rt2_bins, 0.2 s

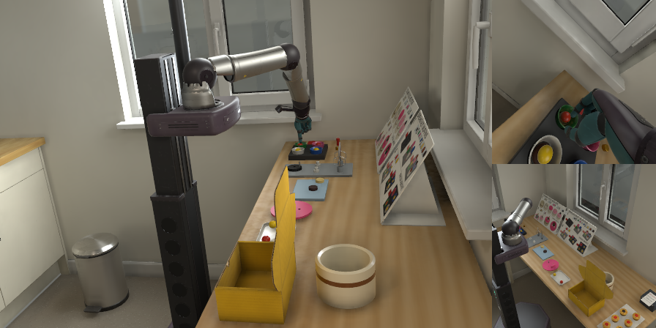R 264 632 69, 0 0 -100, -18 98 0, 10, tips 15 29 125, 15 64 126, 6 44 74, -10 40 66, -22 39 60. Base. Camera 692 -1523 719, -30 90 -32, 96 28 -10

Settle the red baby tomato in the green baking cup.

0 132 134 133 128 128 128 230 128 128 128 128 128 128 128 128 128 128 128 128 128 128 128 128 128 128
